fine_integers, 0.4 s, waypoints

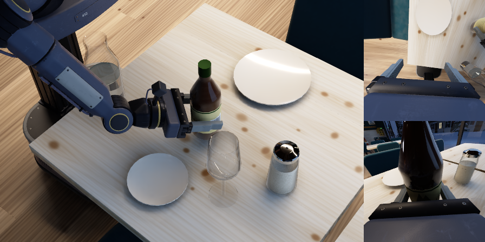R 640 -143 839, 62 74 -26, 76 -65 0, 69. L 497 132 1047, 0 0 -100, 0 -100 0, 110. Camera 1107 -783 1783, -42 47 -78, 79 61 -6
64045,-14346,83879,-19595,-9051,-14924,6925,49651,13218,104729,-31407,0,24,11000

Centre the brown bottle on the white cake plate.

65415,465,84504,-17424,-11215,-13361,5862,49658,13255,104685,-31412,1,13,11000
